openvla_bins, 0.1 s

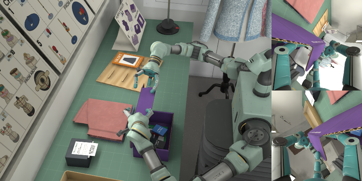R 43 -3 1538, -33 89 -31, 87 42 26, 80, tips 0 -48 146, 42 24 146, -39 27 146. L 10 113 1409, -1 -25 97, -84 -52 -15, 81, tips 0 48 147, 44 -22 147, -40 -26 147. Base. Camera 1286, -2 -75 -67

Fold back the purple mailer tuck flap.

131 116 140 128 130 128 141 128 128 128 128 128 128 128 128 128 124 138 115 129 129 125 145 128 128 128 128 128 128 128 128 128 128 128 128
